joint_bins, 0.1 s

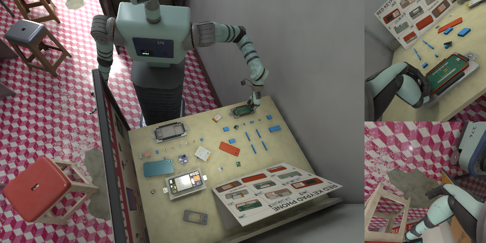R joints -11 18 7 38 -35 29 -106, 184 -492 468, 81 -51 -27, 3 50 -87, 81, tips 13 -10 103, 18 89 104, 3 90 105. L joints -42 47 40 116 84 -60 23, 246 553 840, 6 -12 -99, -94 -34 -1, 0, tips 14 -34 89, 17 -43 91, 5 -36 58. Torso joints 229. Base. Camera 789 121 1759, -42 4 -91, -3 100 6

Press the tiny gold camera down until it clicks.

128 128 128 129 128 128 128 255 128 128 128 128 128 128 128 128 128 129 127 127 127 127 129 127 0 129 123 125 129 132 125 128 128 127 128 128 128 128
